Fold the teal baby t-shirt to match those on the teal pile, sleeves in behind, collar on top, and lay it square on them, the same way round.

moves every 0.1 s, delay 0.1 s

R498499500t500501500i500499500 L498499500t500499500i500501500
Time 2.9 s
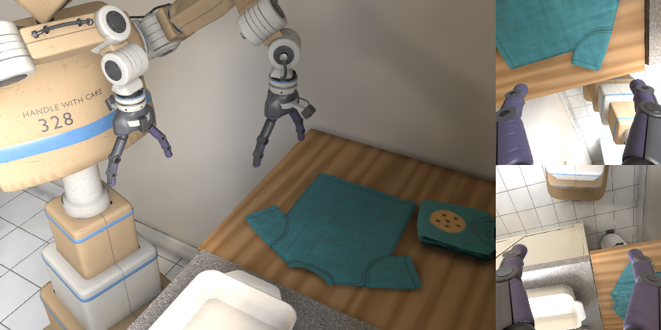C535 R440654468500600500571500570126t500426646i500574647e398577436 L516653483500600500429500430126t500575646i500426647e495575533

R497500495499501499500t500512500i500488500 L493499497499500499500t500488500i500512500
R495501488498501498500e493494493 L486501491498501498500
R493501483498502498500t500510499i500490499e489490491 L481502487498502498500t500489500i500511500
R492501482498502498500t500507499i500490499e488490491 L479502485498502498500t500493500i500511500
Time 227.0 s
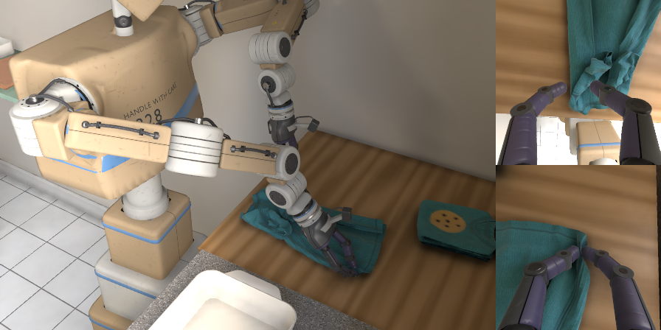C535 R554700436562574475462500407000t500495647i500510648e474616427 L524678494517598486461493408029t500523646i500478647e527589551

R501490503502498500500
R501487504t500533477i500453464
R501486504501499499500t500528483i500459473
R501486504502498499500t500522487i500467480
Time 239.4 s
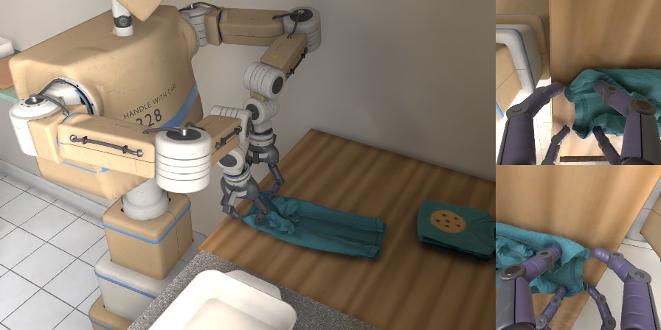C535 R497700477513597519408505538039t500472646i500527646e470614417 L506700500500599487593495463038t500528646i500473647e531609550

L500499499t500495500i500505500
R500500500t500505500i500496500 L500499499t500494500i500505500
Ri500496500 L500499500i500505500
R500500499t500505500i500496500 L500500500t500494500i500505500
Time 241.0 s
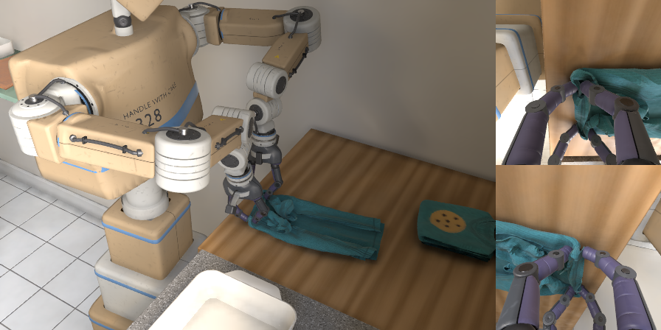C535 R499700476514597519408506538008t500485646i500510647e470614417 L508700499500599487593495463000t500510646i500493648e531609551

Ri500494499 Lt500464476i500545460
Ri500494499 Li500546461
R499500500t500499500i500494499 Lt500466477i500546461
R500496499i500493499 L500496500e499494499
R501490499499500499500i500493499 L501490500500500499500e499490500
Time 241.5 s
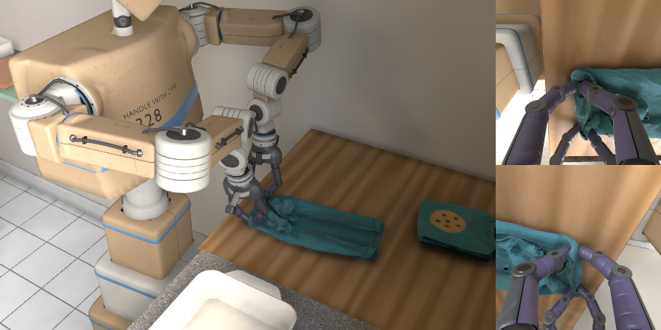C535 R499699476514597519408506538006t500483646i500506648e470614417 L509699499501599487593494463000t500508646i500492648e531608551

R502486499499500498500t500509497i500486493 L502485499499500498500
R501485499499500498500t500523490i500470480 L502484499499500497500
R501484498499500498500t500533481i500458464 L502484499
R502484498499500498500t500534480i500457462 L502485498499500498500
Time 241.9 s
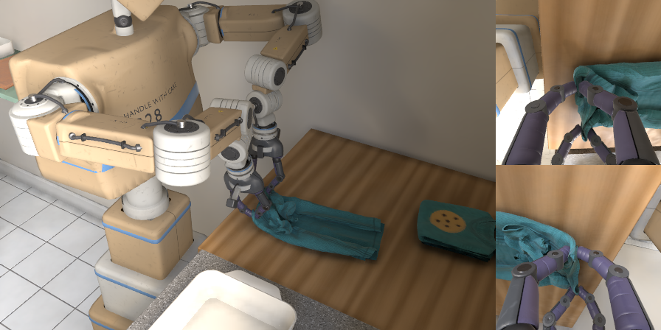C535 R500694476516597517408509538001t500486646i500503647e470610417 L510693499504599486592491463000t500508646i500492648e531604551

R501489499500500498500 L501489499
R500495500500500499500 L500495500500500499500
R499498500 L499498500
hold
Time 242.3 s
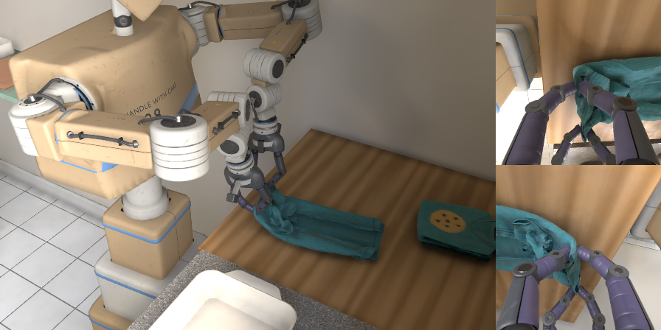C535 R501691475518597517408510538001t500486645i500504647e470608416 L510691498505599485592490463000t500508646i500492648e531602551

hold
R504495498499500499500 L504495499500500499500
R509492496499500497500 L509491496499500497500
R511490495499500496500 L511490495498500496500
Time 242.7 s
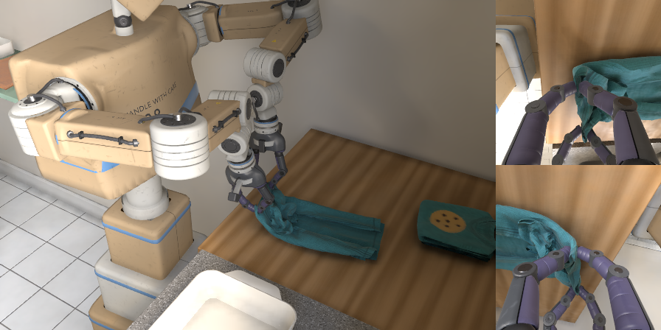C535 R503690474520597516408512537001t500486645i500504647e470607417 L512689498507599485592488463000t500508646i500492648e530601551

R511490494499500496500 L511490495498500496500
R511490494499500497500 L511490495499500497500
R511490495499500497500 L511490496499500497500
R511490495498500496500 L511490496499500496500
